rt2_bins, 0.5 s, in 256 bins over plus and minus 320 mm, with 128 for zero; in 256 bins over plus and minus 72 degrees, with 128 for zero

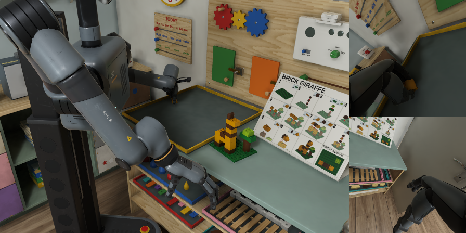R 395 -315 871, 0 0 -100, 100 0 0, 96, tips 17 -13 122, 29 106 123, 6 107 125, -18 107 121. L 237 606 724, 1 1 -100, 18 -98 -1, 25, tips 16 -26 123, 25 -68 124, 6 -67 125, -13 -41 60. Base. Camera 438 -987 1464, -11 88 -47, 99 12 -1

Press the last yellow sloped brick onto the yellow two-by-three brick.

0 128 128 128 128 128 128 0 128 128 128 128 128 128 128 128 128 128 128 128 149 113 153 128 129 100 228 128 128 128 128 128 128 128 128 128 128 128 127 128 128 128
